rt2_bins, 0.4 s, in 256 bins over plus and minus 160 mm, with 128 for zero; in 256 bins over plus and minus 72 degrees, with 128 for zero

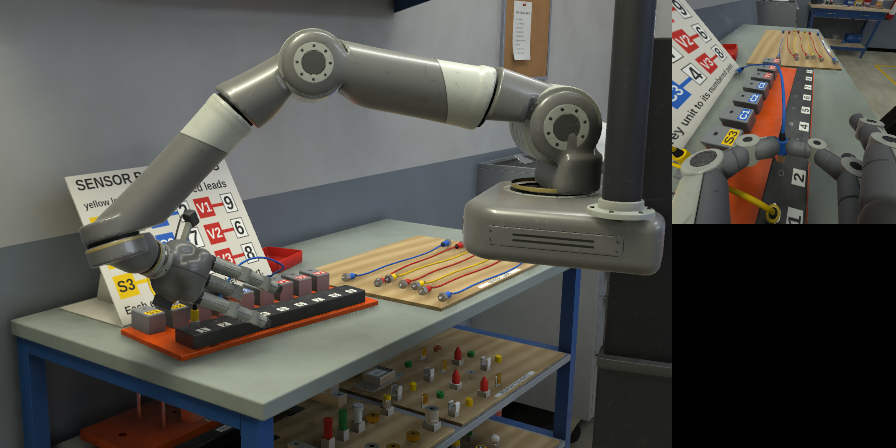R 592 112 82, -19 -84 -50, -98 22 0, 6, tips 0 -17 158, 30 94 176, 0 12 160, -30 94 176. Base. Camera -159 1385 506, 38 -90 -20, -92 -39 1

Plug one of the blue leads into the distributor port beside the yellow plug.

0 128 128 128 128 128 128 255 128 128 128 128 128 127 128 129 128 128 128 128 128 128 128
